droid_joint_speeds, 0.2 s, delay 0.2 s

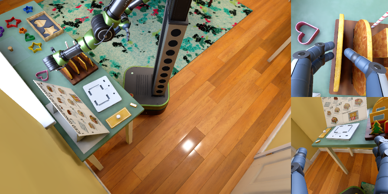R joints -9 -19 73 85 -101 -14, 240 47 926, 27 94 -22, 89 -33 -32, 126, tips 0 -75 146, 12 74 147, -12 74 147. L joints 19 30 36 44 -95 5, 612 254 891, 43 -42 -80, -69 -72 0, 18, tips 0 18 146, 12 -17 147, -12 -17 147. Torso joints 803. Base. Camera 109 1047 1927, -5 -48 -88, -100 -1 7

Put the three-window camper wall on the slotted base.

[0.00, 0.00, 0.00, 0.00, 0.00, 0.00, 0.00, 0.000, 0.000, 0.000, 0.000, 0.000, 0.000, 0.000, 0.000, 0.000, 0.00, 0.00, 0.01, 0.00, 0.00, 0.00, 1.00, 0.000, -0.015, 0.000, 0.000, 0.014, 0.000, 0.000, 0.014, 0.000, 0.000, 0.000, 0.000, 0.00]
